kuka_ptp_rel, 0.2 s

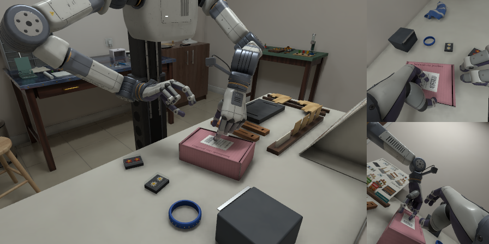R joints 40 69 -109 125 -81 -70 129, 407 -210 949, 78 25 -57, 55 17 82, 42, tips 15 18 124, 23 74 126, 6 75 125, -10 40 66, -22 39 59. L joints 51 1 -69 71 56 -66 26, 489 -161 882, -41 -8 -91, -70 66 26, 30, tips 15 -15 124, 15 -78 125, 6 -43 74, -10 -40 66, -21 -40 59. Torso joints 784. Camera 896 -671 1224, -66 61 -44, 68 74 0

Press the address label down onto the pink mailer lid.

R: GRIP(42.2)
L: PTP_REL {A1 -0.51, A2 0.43, A3 -0.34, A4 2.52, A5 -0.98, A6 -0.74, A7 1.99}
L: GRIP(30.6)
